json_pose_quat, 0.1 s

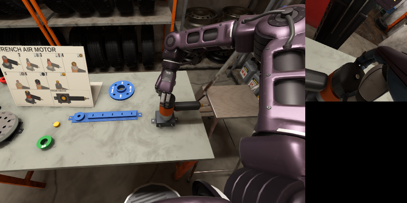R 426 -170 174, 0 0 -100, -81 59 0, 52, tips 13 7 105, 20 72 106, 5 71 105, -8 34 48, -18 34 44. Base. Camera 123 -23 583, 59 -17 -79, -28 -96 0
{"arm": {"position": [0.426, -0.170, 0.174], "rotation": [0.003, 0.452, -0.892, 0.001], "gripper": 0.052, "thumb": [0.013, 0.007, 0.105], "index": [0.020, 0.072, 0.106], "middle": [0.005, 0.071, 0.105], "ring": [-0.008, 0.034, 0.048], "little": [-0.018, 0.034, 0.044]}, "base": [0.000, 0.000, 0.000]}

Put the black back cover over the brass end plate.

{"arm": {"rotation": [0.003, 0.380, -0.925, 0.001], "gripper": 0.037, "thumb": [0.014, 0.026, 0.103], "index": [0.019, 0.062, 0.105], "middle": [0.005, 0.062, 0.104], "ring": [-0.008, 0.034, 0.047], "little": [-0.017, 0.034, 0.044]}}
